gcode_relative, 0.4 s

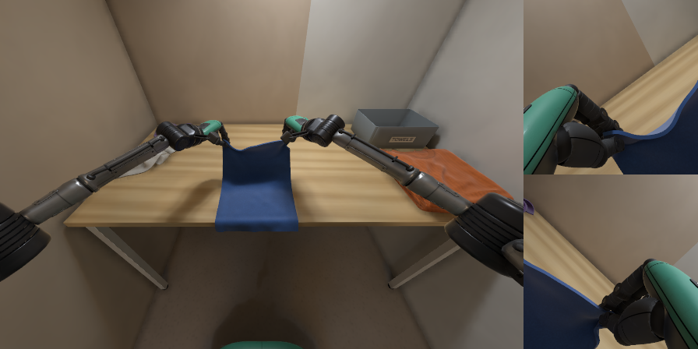R 710 -90 177, 45 16 -88, 83 30 47, 0, tips 16 43 123, 22 52 126, 5 47 125, -13 47 122, -28 49 109. L 707 138 164, 41 -27 -87, -85 24 -47, 0, tips 17 -42 125, 23 -54 127, 6 -50 126, -13 -47 122, -28 -49 110. Base. Head 0 34. Camera 141 0 507, 75 0 -66, 0 -100 0

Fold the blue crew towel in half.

T1 G91 G1 X16.4 Y0.1 Z-15.5 A0.6 B-1.1 C0.0 S0.0
T2 G91 G1 X14.6 Y0.4 Z-13.8 A0.0 B-1.2 C0.0 S0.0
